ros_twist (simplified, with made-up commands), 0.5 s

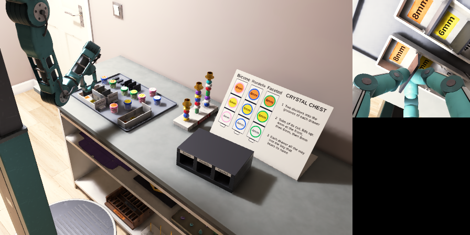R 353 166 924, 0 4 -100, 0 -100 -4, 0, tips 0 -11 153, 6 4 152, -6 4 152. Base. Camera -388 -1073 1728, 62 54 -57, 68 -74 3

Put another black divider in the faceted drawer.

twist: {linear: {x: 0.000, y: 0.000, z: -0.026}, angular: {x: 0.00, y: 0.00, z: 0.02}}
gripper: {position: 0.000}
thumb: {thumb_x: 0.000, thumb_y: 0.000, thumb_z: 0.000}
index: {index_x: 0.000, index_y: 0.000, index_z: 0.000}
middle: {middle_x: 0.000, middle_y: 0.000, middle_z: 0.000}
cmd_vel: {linear: {x: 0.000, y: 0.000}, angular: {z: 0.000}}
